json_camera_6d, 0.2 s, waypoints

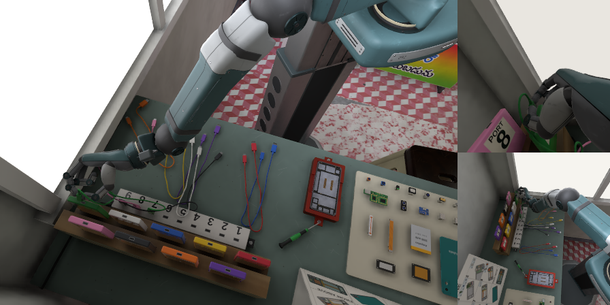R -323 98 619, -44 88 -17, -90 -44 3, 2, tips 17 34 107, 19 57 109, 6 46 62. Base. Camera 1599, 7 -45 -89
{"arm": {"position": [-0.323, 0.098, 0.619], "rotation": [0.045, -0.164, -0.985, -0.896, -0.442, 0.033], "gripper": 0.002, "thumb": [0.017, 0.034, 0.107], "index": [0.019, 0.057, 0.109], "middle": [0.006, 0.046, 0.062]}, "base": [0.000, 0.000, 0.000]}

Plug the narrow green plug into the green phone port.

{"arm": {"position": [-0.321, 0.097, 0.620], "rotation": [0.044, -0.164, -0.985, -0.896, -0.442, 0.033], "gripper": 0.000, "thumb": [0.018, 0.043, 0.103], "index": [0.020, 0.048, 0.104], "middle": [0.006, 0.045, 0.063]}, "base": [0.000, 0.000, 0.000]}
